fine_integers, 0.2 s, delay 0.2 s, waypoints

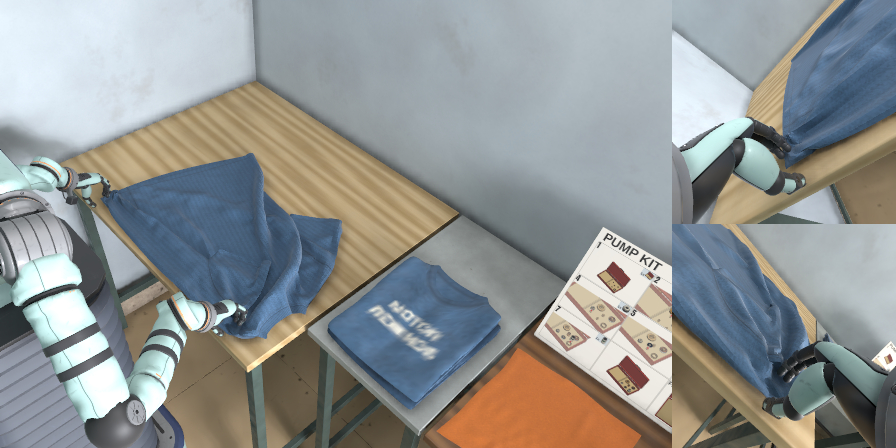R 326 -290 25, 14 0 -99, 99 0 14, 33, tips 13 17 104, 18 62 105, 4 62 105. L 327 301 21, 14 4 -99, -97 -20 -14, 32, tips 13 -17 105, 17 -62 105, 3 -61 105. Base. Camera -125 -1027 1174, 53 49 -69, 71 -70 5
32624,-28998,2452,21522,21431,1508,3256,1272,1688,10445,1753,6194,10516,366,6214,10496,32728,30050,2090,-23500,19053,-1248,3181,1283,-1696,10487,1748,-6152,10526,335,-6122,10546,0,0,0

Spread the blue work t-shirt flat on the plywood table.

32626,-29018,3519,21527,21424,1561,3176,1284,1663,10396,1750,6204,10514,368,6293,10572,32675,30143,2674,-23480,19025,-1367,3213,1309,-1793,10493,1727,-6267,10507,380,-6096,10537,-58,0,0
